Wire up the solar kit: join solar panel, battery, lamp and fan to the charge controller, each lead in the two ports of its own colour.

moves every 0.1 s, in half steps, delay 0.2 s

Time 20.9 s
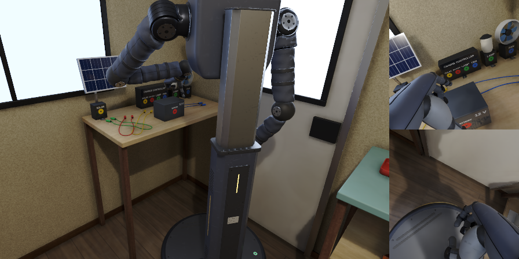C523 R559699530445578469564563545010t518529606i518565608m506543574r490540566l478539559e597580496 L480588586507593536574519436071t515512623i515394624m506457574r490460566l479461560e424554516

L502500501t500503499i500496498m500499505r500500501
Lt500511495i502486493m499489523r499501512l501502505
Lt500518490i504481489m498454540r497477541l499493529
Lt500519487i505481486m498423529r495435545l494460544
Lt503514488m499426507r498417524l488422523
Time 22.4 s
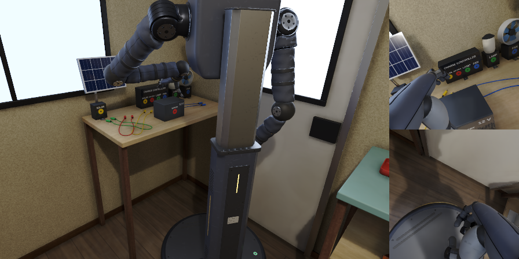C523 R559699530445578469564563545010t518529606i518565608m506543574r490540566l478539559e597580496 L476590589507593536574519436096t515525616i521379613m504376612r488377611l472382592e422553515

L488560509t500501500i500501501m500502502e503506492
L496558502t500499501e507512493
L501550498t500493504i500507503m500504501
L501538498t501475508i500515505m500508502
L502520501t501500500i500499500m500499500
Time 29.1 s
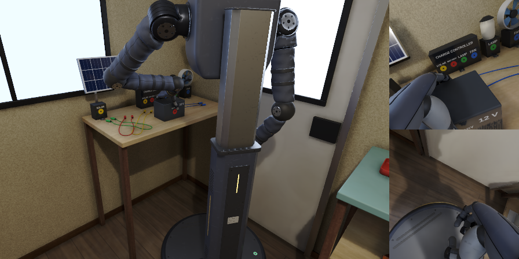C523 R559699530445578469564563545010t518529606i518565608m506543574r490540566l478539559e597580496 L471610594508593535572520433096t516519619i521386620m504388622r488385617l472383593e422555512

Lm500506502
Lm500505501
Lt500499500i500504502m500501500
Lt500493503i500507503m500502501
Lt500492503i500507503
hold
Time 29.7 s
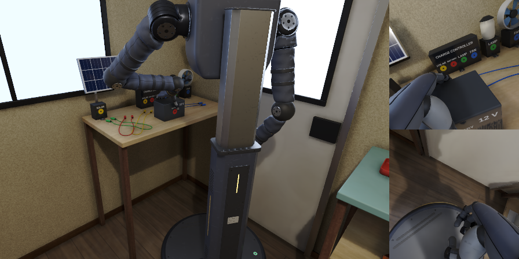C523 R559699530445578469564563545010t518529606i518565608m506543574r490540566l478539559e597580496 L471610594508593535572519433096t515521618i521385620m504394625r487384616l472383593e422555512

Lt500495501i500506502m500503500
Lt500496501i500507502
Lt500496501m500503500r500501500l500501501
Lt500496502i500507503
L507502497498504499500t500495502m500503501
L511502497500506500500t500493502i499508504m500504501
L517502499500510500500t500492502i499511504m500505501
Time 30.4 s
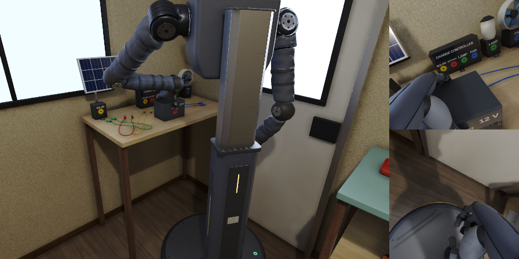C523 R559699530445578469564563545010t518529606i518565608m506543574r490540566l478539559e597580496 L471610594508593536572520433096t515511622i521390621m504396625r487385616l472384593e422555512

L524502499498516499500t499492501i500513504m500506500
L530502497499520497500t499492502i501516505
L537502497499520497500t499491501m501507500l500501501
L544502497500522500500t499491502i504517506m502509501
L549502497500524500500t500488502i503515505m502508501
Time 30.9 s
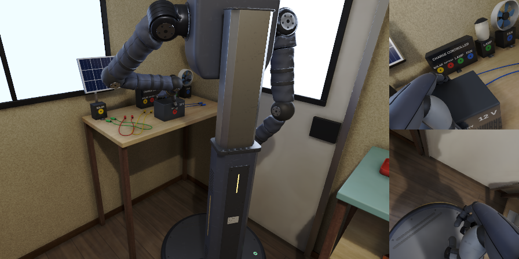C523 R559699530446578469564562545010t518529606i518565608m506543574r490540566l478539559e597580496 L472609594510593535567520429096t515508623i518388621m503395625r487385616l472384594e421554511

L548502495498522499500t502488502i503516506
L548502495499520497500t502488501i503518506m503510501l500501501e501496510
L546502494499518497500t503488502m503512502
L545502493t503487502i504520507
L541502490498512499500t504485502i504520507m503513502l500501501
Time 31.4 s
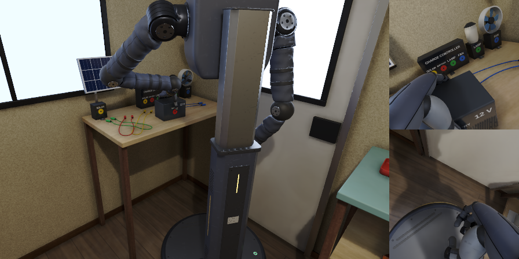C523 R559699530446578469564562545010t518529606i518565608m506543574r490540566l478539559e597580496 L475609594514593534558520421096t512503624i517384619m501391624r487385616l472384594e419553511

Lt504484502i503521507r501501501
L533502488t505483501i503522507m503514502
Lt505482501r500502501
Lt505481501i503522507m502515502r500503501
L534502483t505480502i502523508r500504501
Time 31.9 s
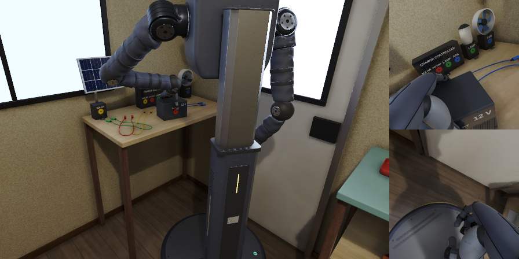C523 R559699530446578469564562544010t518529606i518565608m506543574r490540566l478539559e597580496 L477609595516593532553519418096t509503623i518385619m502391624r488384616l472384593e419552512

L539502482500506500500t505478502
L546502479501508498500t505477502i502525508m502516502
L550504480501510498500t505476501r500502501
L551504478t506475501i502527508m502517502
L553506479498510499500t506474500m502518502
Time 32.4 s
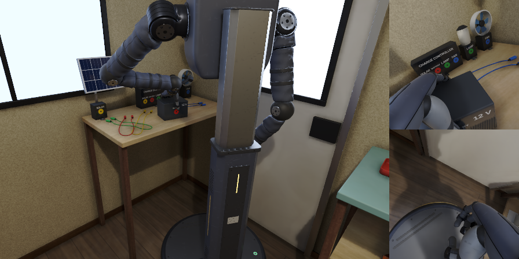C523 R559699530446578469564562544010t518529606i518565608m506543574r490540566l478539559e597580496 L478609595516593533552520417096t509502624i518384619m502390624r488385616l472384593e419552513

L551506478t507473500i502528508
L539504482500506500500t506471501i502528508m502518502r500503501
L533504485t507470500
Lt507468500i502529508l500502502
hold
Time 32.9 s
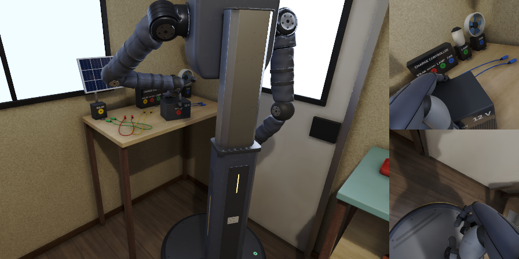C523 R559699530446578469564562544010t518529606i518565608m506543574r490540566l478539559e597580496 L483609594517593532548520415096t508502624i518386620m502391624r488385616l472384593e420553513

Lt507466500i502530508m502519502
L525504487t504478501i501519507m502513502r500502501l500501501
L511502493t501495501i500504502m500503501r500501500
L501500498t500501500i500499500m500499500r500499499l500499499
L500498500t499503500i500499499m500498499r500497498l500498498
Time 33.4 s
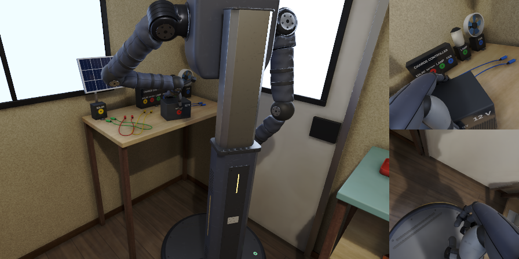C523 R559699530446578469564562544010t518529606i518565608m506543574r490540566l478539559e597580496 L483609594518593531548520414096t508502624i518384619m502390624r488385616l472384593e420553513

L498496503t499503500i500499499m500497498r500496497l499497497
L499496506t500506499i501498497m500496496r500494496l499495495
L496492507t503515495i502490491m501488490r500490492l498494494
L497482505t503519490i503494494m502492493r500489492l498495494
L499468502t503516491i502499499m502497498r500494496l499496495e490484508
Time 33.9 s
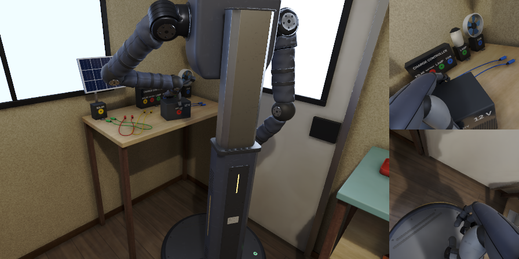C523 R559699529445578469564563545010t518529606i518565608m506543574r490540566l478539559e597580496 L482608594519593531547519414096t508508623i518381617m502386622r487381613l471381590e420552513

L501456498t502506496i501505504m501503502r500500501l500499499
L500448500t504500500i501507505r500504504l500501501
L500450500r500506505l501503504
L500458500r500506505l501504505
L500478500r500506505l501505505
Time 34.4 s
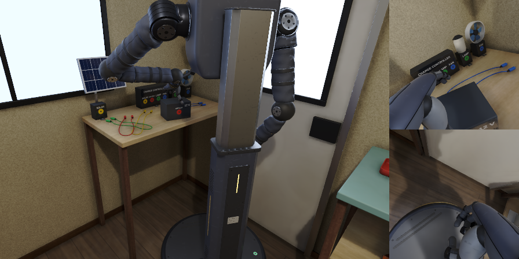C523 R559699530445578469564563545010t518529606i518565608m506543574r490540566l478539559e597580496 L482598595518593532547520414096t514526615i521381616m504381617r488374609l470378587e417549514

Lr500504503l501505505
hold
hold
hold
Lt500498501i499502502m500512503r500504502
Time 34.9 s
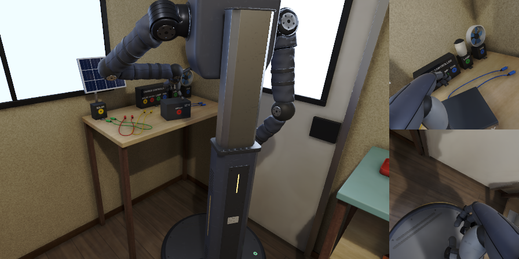C523 R559699530445578469564563545010t518529606i518565608m506543574r490540566l478539559e597580496 L482594595518593532547520414096t515524616i521382616m504382618r488381614l472385594e416547515

Lt501495504i496506505m500539499r499528505l501513508
Lt500491506i495510506m501563479r501567487l503546512
Lt500490506i495510505m502558459r502568461l506570488
Li498507503m503532465r503544452l506558460
L500498500m501510478r501513466l503528459
Lm500502491r501502486l500504478
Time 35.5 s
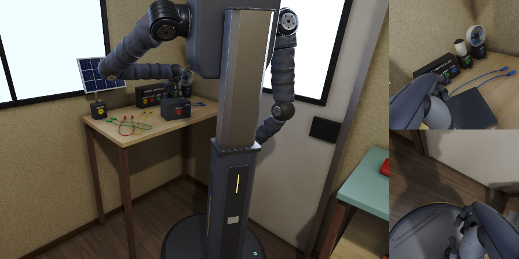C523 R559699530445578469564563545010t518529606i518565608m506543574r490540566l478539559e597580496 L482594595518593532547520414082t515516621i516391622m505446598r488447601l475434604e416547515

Lm500501495l501500495
L496496500t500490502i500505502r500500498l501499495
L480484497501496498500t500488502i500511502l501500496
L461472495499492497500t500487501i500511501e476476485
L437470491499486497500t500490497i500512496e465466476
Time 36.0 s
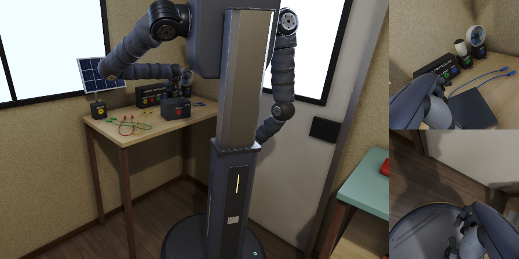C523 R559699530445578469564563545010t518529606i518565608m506543574r490540566l478539559e597580496 L482594595518593532547520414069t515510624i515396624m506456575r490460567l479461562e416547515

L420474495500482496500t500491492i500510491e463464468
L409496507500478496500t500489485i500513483e470470465
L406516519500474493500t501490485i501511486e480480471
L407530529499470490500t501489490i501510492e488490481
L408536535499468490500t501489495i501510498
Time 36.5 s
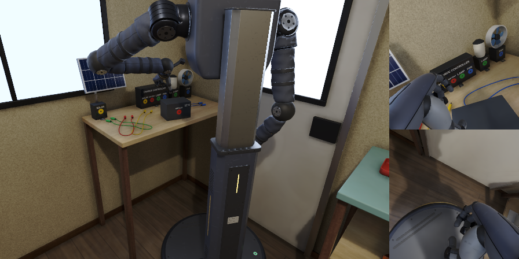C523 R559699530445578469564563545010t518529606i518565608m506543574r490540566l478539559e597580496 L465588595517592534559518421037t515490617i516418616m506456574r490460566l479461560e408539508

L412540532500466488500t501491498i501505500
L424550523500466488500t501492499i501505500
L454566514501466487500t500501500i500501499
L484576507500466486500t500497498i501509496m500500498r500500498l500500498e531542515
L504576500498466487500t500501500i500503500m501500500r501500500l500499500e537544521
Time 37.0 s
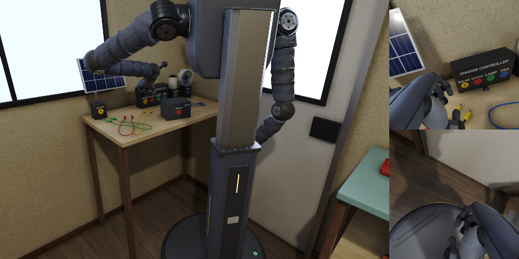C523 R559699530445578469564563545010t518529606i518565608m506543574r490540566l478539559e597580496 L443597602516591538579512440017t517476606i517430608m506456574r490460566l479461560e407540505

L513564498499470490500t500498500r500500501l500500501e536542518
L514550497500478493500t501493499i501505499m500500499r500500499l501500500e530534512
L509534496500484496500t500500501i500499501m499500500r499500500
Lt500501501l501500500
L500504500t500502501m500500501r500500501l500500501
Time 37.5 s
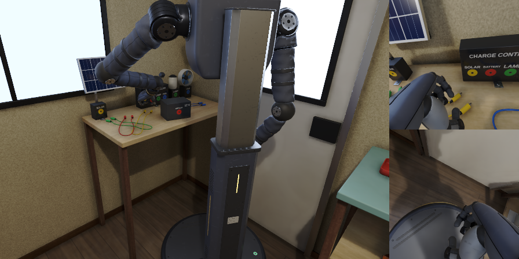C523 R559699530445578469564563545010t518529606i518565608m506543574r490540566l478539559e597580496 L441616603515589542594501466010t517472606i518436607m507457574r490460566l479461560e416550509

hold
L502500501
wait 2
L503498499501500498500
hold
L500500500
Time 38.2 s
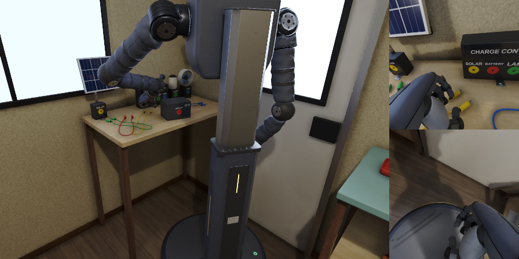C523 R559699530445578469564563545010t518529606i518565608m506543574r490540566l478539559e597580496 L441618603514589543595500470011t518472607i518434608m506457574r490460566l479461560e418552509

hold
hold
L504514509
L506530518499500502500
L507542523
L505546522
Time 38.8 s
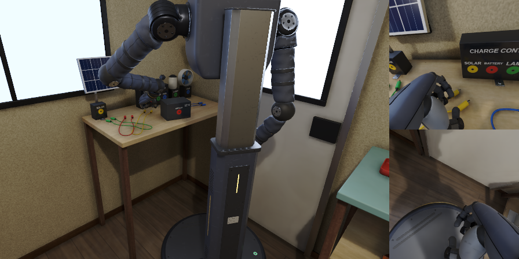C523 R559699530445578469564563545010t518529606i518565608m506543574r490540566l478539559e597580496 L442620604514589544595500470011t518472607i518434608m506457574r490460566l479461560e418552510

L504542512
L502530504
L500516500
L498506499
hold
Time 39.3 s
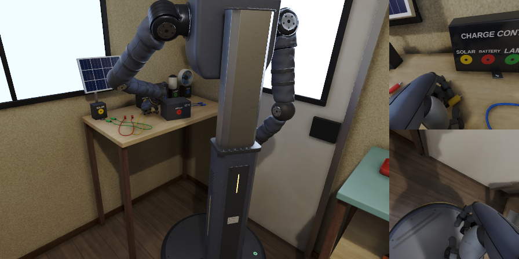C523 R559699530445578469564563545010t518529606i518565608m506543574r490540566l478539559e597580496 L443629608514589543595500469011t518472606i518435608m506457574r490460566l479461560e425557513

hold
L498506499t499495500i500505500
L498508499e499496506
Li500505500e500496507
Li501505500
L500508500498500499500
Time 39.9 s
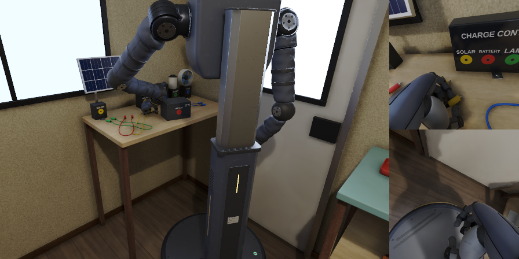C523 R559699530445578469564563545010t518529606i518565608m506543574r490540566l478539559e597580496 L443629608514589544595500469006t518469606i518438607m506457574r490460566l479461560e425557514

Li500502501
Lt501491496i502509495m500500499r500500498l500500499
L499504497t502481489i504518488m500500497r500500497l500500497
L499486497498496499500t503473482i505525481l501500497
L494464494497492501500t504475484m500500497r500500497
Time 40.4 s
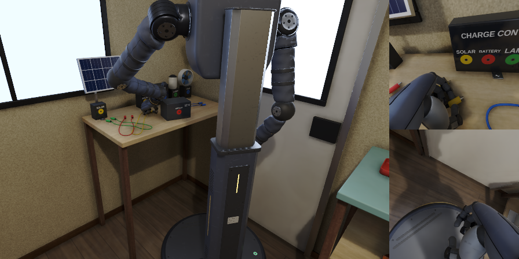C523 R559699530445578469564563545010t518529606i518565608m506543574r490540566l478539559e597580496 L443629608514589543595500470002t518466605i519442607m506457574r490460566l479461560e425556514

L475456480499484502500t504476485i505523483m500500497r500500497l501499497
L456466461499474502500t503480488i504520486m500500497
L442478450499468502500t502484491i503517489m500500497r500500497l500500498
L435484445498466503500t503485491i503516490m500500497r500500497l500500498e476488474
L432490443496464502500m500500497l500500498e478488475
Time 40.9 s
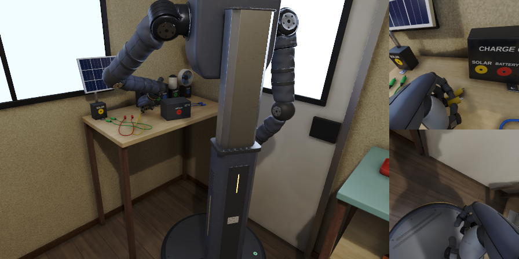C523 R559699530445578469564563545010t518529606i518565608m506543574r490540566l478539559e597580496 L438622603508590543598500481000t517464605i519443607m506457569r490460561l479460555e421555511

L432494443496464502500t503488493i502514492m500500497r500499497l500499498e481490474
L433496442496464502500i502513492m500500497l500499498e484492473
L433496442498464503500t502489494i502512493m500499498e484490473
L433498442498464503500r499499499l500499499e485490474
L433500442496464502500m500499499r499498499e487490475
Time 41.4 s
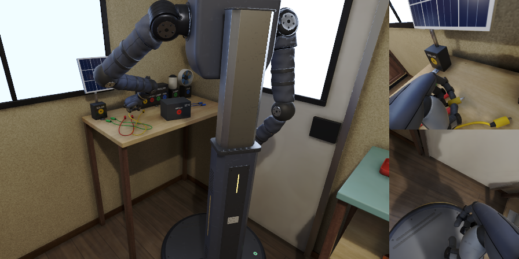C523 R559699530445578469564563545010t518529606i518565608m506543574r490540566l478539559e597580496 L419620588492591541599502513000t517464605i520443608m506457564r490459557l479459552e416552503

L432498443496464502500e488490478
L433498444496464502500e487490480
L438498448496466502500e490490482
L444498453498470503500e491490485
L457498464498478503500
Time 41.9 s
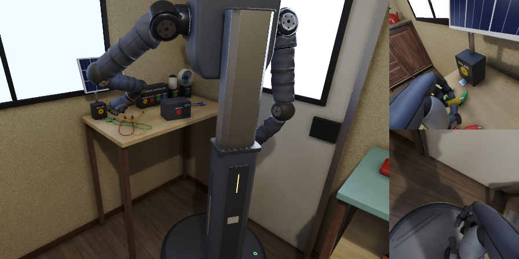C523 R559699530445578469564563545010t518529606i518565608m506543574r490540566l478539559e597580496 L401619573478591534589505545000t517465605i519443608m506455562r490458556l478458551e412549497

L469498474499484502500
L483496485497490501500
L494498494
L500500500500500500500
L502500501
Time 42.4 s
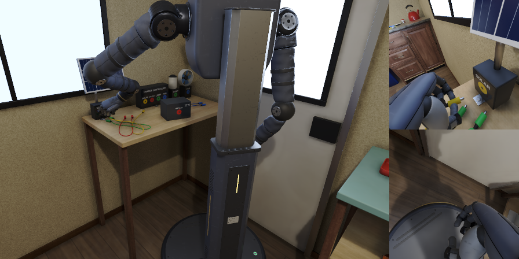C523 R559699530445578469564563545010t518529606i518565608m506543574r490540566l478539559e597580496 L390619563470592527579508561000t517465605i519443608m506455562r490458556l478458551e410547494

L499500502
L491500511502494497500
L485502521504488493500
L479504527504484490500
L475506529504484490500
L476502527504490493500
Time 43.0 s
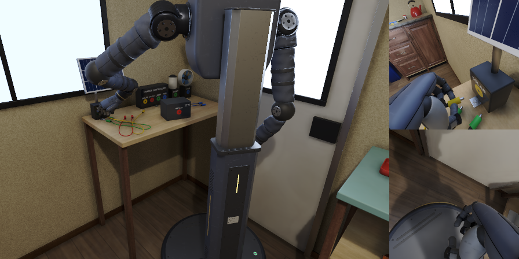C523 R559699530445578469564563545010t518529606i518565608m506543574r490540566l478539559e597580496 L388619566472592527576504565000t517465605i519443608m506455562r490458556l478458551e411548496

L480500521502496497500
L486498515501498498500
L491500511
L492500509
L493500507
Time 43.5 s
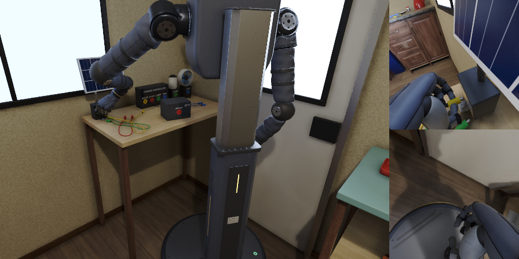C523 R559699530445578469564563545010t518529606i518565608m506543574r490540566l478539559e597580496 L383620572474593527571499570000t517465605i519443608m506455562r490458556l478458551e413549502

L495498508t502486493i503515491r500499500
L494498510t503483491i504517489
Lt504481488i505519486
Lt505478486i505522484
Lt505476484i506524481
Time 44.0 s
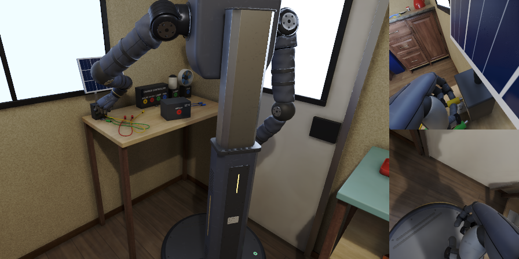C523 R559699529445578469564563545010t518529606i518565608m506543574r490540566l478539559e597580496 L382620573474593527571499571000t516464605i518443608m506455562r490457556l478458551e413549503

Lt505475483i506524480
hold
L493498512500494500500i506525480
L490498515500486500500
L488498519500480500500
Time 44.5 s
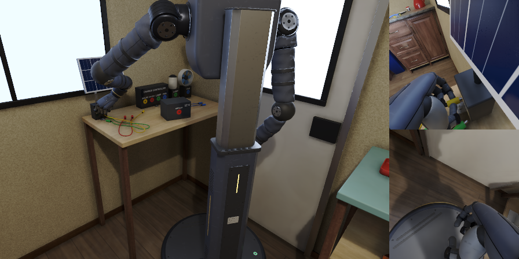C523 R559699529445578469564563545010t518529606i518565608m506543574r490540566l478539559e597580496 L382620573474593527571499571000t516463605i518443608m506455562r490457556l478458551e413549503

L485496521502478501500
L483496523502478501500
L482496524502482501500
L486498519500488500500t509475482i507526480
hold
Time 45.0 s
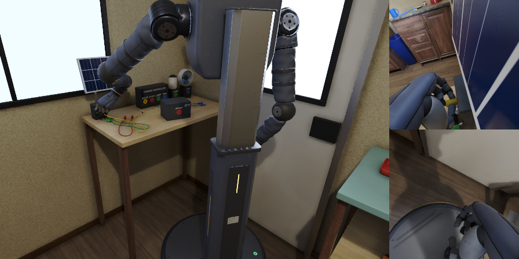C523 R560699529445578469564563545010t518529606i518565608m506543574r490540566l478539559e597580496 L380620575469593522556499583000t512463605i518443608m506455562r490457556l478458551e417551510

hold
L494498510502512501500
L500498504502522501500e479490473
L503498499500526500500t510475482i507527479
L507498497500524500500
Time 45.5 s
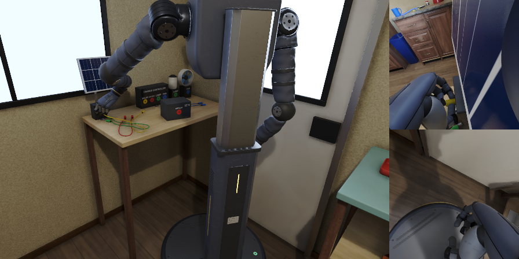C523 R559699529445578469564563545010t518529606i518565608m506543574r490540566l478539559e597580496 L380620575469593522557499582000t512462605i518442608m506455562r490457556l478458551e418551511

hold
L506498501500506500500
L506498501
hold
Lt505479486i505522485
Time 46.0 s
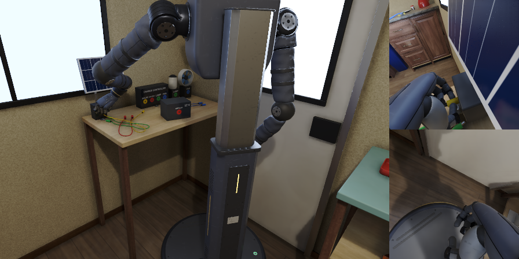C523 R559699530445578469564563545010t518529606i518565608m506543574r490540566l478539559e597580496 L380620574472592526567500574000t515463605i518442608m506455562r490457556l478458551e414549506

L503500502t502492496i502509496
L501500503503500499500t500501500i500499500
Lt500502500i500498500
Lt500503500i499497500
Lt500504500i499497500
L503498499t501506500i499494499m500501505r500502503l500502504
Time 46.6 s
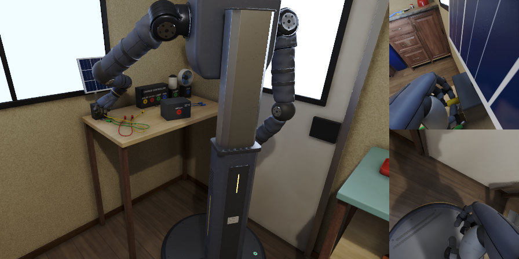C523 R559699529445578469564563545010t518529606i518565608m506543574r490540566l478539559e597580496 L381619575473592527567498574002t515465606i518440609m506455562r490457556l478458551e414549505

L510480492500502500500m500501506r500503504l500501503
L518464486499506502500t502503501i500498500m500500506r500502506l501502506
L537464497499518502500m500500506r500501503l501501504
L556474516498530499500i500501500m500500506r500500502l500500503
L567488532498536499500r500500502l500500502
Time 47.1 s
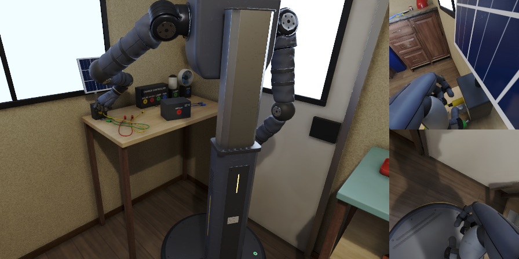C523 R559699530445578469564563545010t518529606i518565608m506543574r490540566l478539559e597580496 L382616573473592528569499572011t516471606i517434608m506456568r490460560l478460555e412548503

L571500542498538499500e506502513
L572506547497538501500r500500502
L571508549497540501500r500500502l501500501
L571510549498540499500r500500502
L571510549498540499500
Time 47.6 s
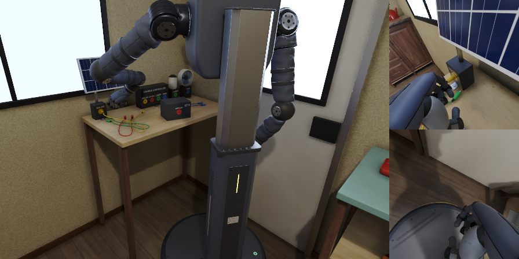C523 R559699530445578469564563545010t518529606i518565608m506543574r490540566l478539559e597579496 L402613583483593533590500544011t517472606i517435608m506456574r490460564l478461559e412548503

L569510548498538499500
L566512548500538500500e515506526
L565512547500536500500e512502526
L559508541500534500500
L548506532498526499500
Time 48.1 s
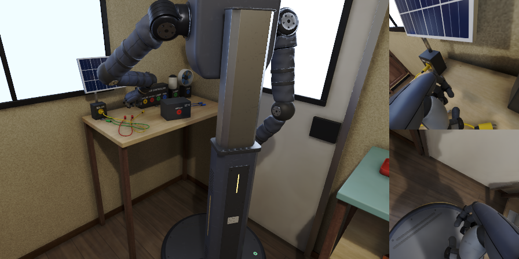C523 R559699530445578469564563545010t518529606i518565608m506543574r490540566l478539559e597579496 L420616596496593535600500510011t517472607i517435608m506456574r490460566l479461559e417551509

L533502523498518499500
L519500512500510500500
L505500503
hold
hold
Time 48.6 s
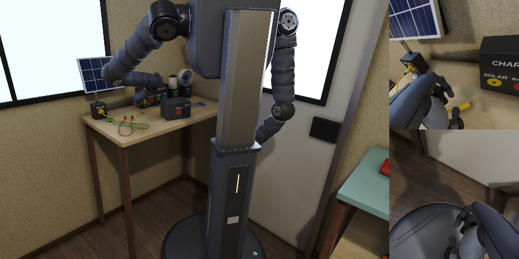C523 R559699530445578469564563545010t518529606i518565608m506543574r490540566l478539559e597580496 L430617603503594535600500492011t517472607i517435608m506456574r490460566l479461559e420552514

hold
hold
hold
L498500499
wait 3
L499514506
L500530512500502500500
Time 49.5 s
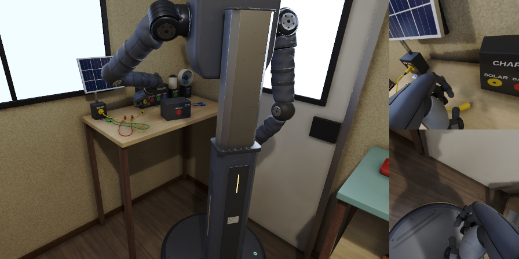C523 R559699530445578469564563545010t518529606i518565608m506543574r490540566l478539559e597580496 L430617603503594535600500492011t517472607i517435608m506456574r490460566l479461559e420552514

L502544515498502499500
L500546514
L499540509
L501528503
L503514499
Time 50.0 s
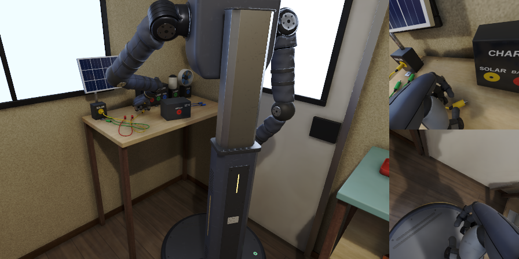C523 R559699530445578469564563545010t518529606i518565608m506543574r490540566l478539559e597580496 L430626605503594534600500491011t517472607i517435608m506456574r490460566l479461559e424555516

hold
hold
L500504500t500495500i501505500
L500508500
Li501505500
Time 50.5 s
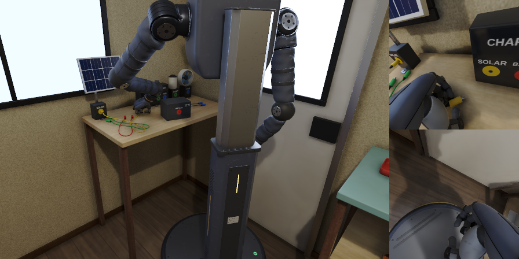C523 R559699530445578469564563545010t518529606i518565608m506543574r490540566l478539559e597580496 L430629606503594534600500491011t517471606i517435608m506456574r490460566l479461559e426556517

L498508499i500505500
Li500505500
Lt500498500i500502500
Lt501492496i502508496m500500499r500500499l500500499
L500506500t502481489i504517489m500500497r500500497l500500497
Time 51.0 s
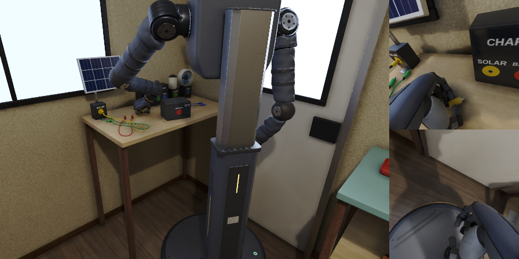C523 R559699530445578469564563545010t518529606i518565608m506543574r490540566l478539559e597580496 L430629606503594535600500491003t518467606i518442608m506456574r490460566l479461559e426556517

L500490500501498498500t503475483i505523482e493492503
L502474501500494496500i505522483m500500497r500500497l501499497
L502468504504484490500t503476484i506523484m500500497r500500497l501499498
L508476505507476485500t502480488i504520487m500500497l501499498
L515482510508472484500t501484491i503516490m500500497r500500497l500500498
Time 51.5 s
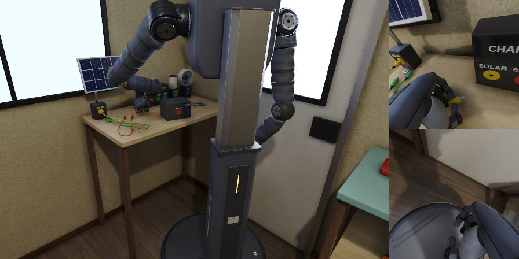C523 R559699530445578469564563545010t518529606i518565608m506543574r490540566l478539559e597579496 L430626606504594535600498495000t519464605i519444606m507456570r490460562l479460556e425555517

L520488513508470484500t501488494i503513493m500500497l500500498
L521490515509468482500t501489494i502512493m500500497r500499497l500500498
L523492516509468482500m500500497r500499497l500499498
L523492516509470482500
L522492514509470482500m500499498r500499499l500499499e518504516
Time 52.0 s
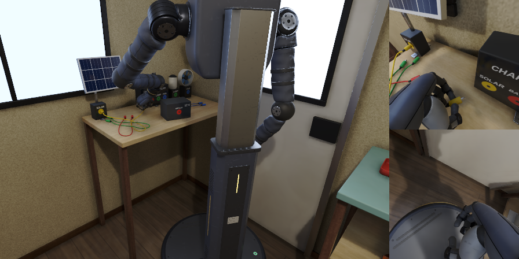C523 R559699530445578469564563545010t518529606i518565608m506543574r490540566l478539559e597579496 L434622609508590544596481521000t518465606i519443608m507456565r490459558l479460553e429557519

L522492514509470482500
L523492516509470482500
L521494515509470482500r499498499
L518494513508474484500
L513494510505480489500
